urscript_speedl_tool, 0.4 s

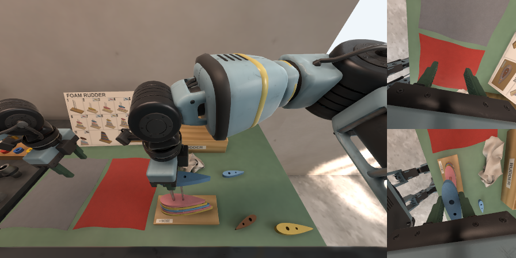R -55 320 158, 1 100 -1, 0 1 100, 33. L -403 392 239, 1 100 1, 0 -1 100, 59. Base. Head 0 43. Camera 587, 0 68 73, 100 0 0

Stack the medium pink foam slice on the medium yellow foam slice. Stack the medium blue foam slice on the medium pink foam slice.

speedl(in_tool([0.019, -0.004, 0.024, 0.00, 0.00, 0.00]), a=5) # right
rq_move(179) # right
speedl(in_tool([0.000, 0.000, 0.000, 0.00, 0.00, 0.00]), a=5) # left
rq_move(117) # left
set_base([0.000, 0.000, 0.000])
set_head([0.00, 0.00])
